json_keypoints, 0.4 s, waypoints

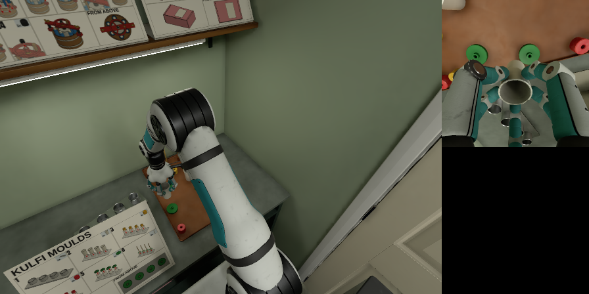R 609 23 139, 1 0 -100, -32 95 0, 40, tips 0 -28 146, 27 -9 146, 16 22 146, -17 23 147, -27 -9 146. Base. Camera 11 140 912, 59 -42 -69, -57 -82 0
{"arm": {"points": [607.8, 22.9, 259.0, 618.4, -5.6, 139.1, 599.0, 51.2, 138.9], "thumb": [0.0, -28.2, 146.3], "index": [26.6, -8.8, 146.1], "middle": [16.5, 22.5, 146.5], "ring": [-16.6, 22.5, 146.6], "little": [-26.9, -8.8, 146.3]}, "base": [0.0, 0.0, 0.000]}

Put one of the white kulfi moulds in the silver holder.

{"arm": {"points": [657.9, 164.1, 264.8, 668.9, 144.4, 144.7, 649.9, 185.5, 144.8], "thumb": [0.0, -24.4, 145.2], "index": [21.2, -6.9, 144.0], "middle": [13.1, 17.6, 144.2], "ring": [-13.1, 17.6, 144.2], "little": [-22.0, -6.8, 144.6]}, "base": [-0.1, 0.1, 0.000]}
